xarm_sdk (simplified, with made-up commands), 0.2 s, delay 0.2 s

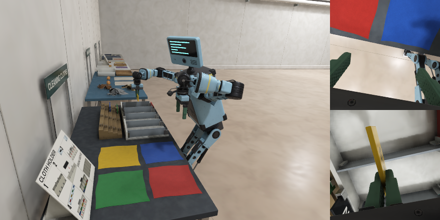R 492 -376 172, 0 -1 -100, -100 -1 0, 5. L 329 500 311, 0 0 -100, 0 -100 0, 110. Base. Camera 713 1577 743, -24 -91 -34, -97 24 4
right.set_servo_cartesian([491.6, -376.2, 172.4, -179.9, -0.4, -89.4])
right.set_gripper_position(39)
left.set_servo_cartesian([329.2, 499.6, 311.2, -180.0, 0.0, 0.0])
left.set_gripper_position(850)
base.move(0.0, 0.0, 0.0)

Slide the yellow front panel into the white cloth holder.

right.set_servo_cartesian([449.3, -325.4, 144.6, -180.0, -0.3, -89.4])
right.set_gripper_position(0)
left.set_servo_cartesian([328.9, 499.7, 311.3, -180.0, 0.0, 0.0])
base.move(0.2, 0.0, 0.0)
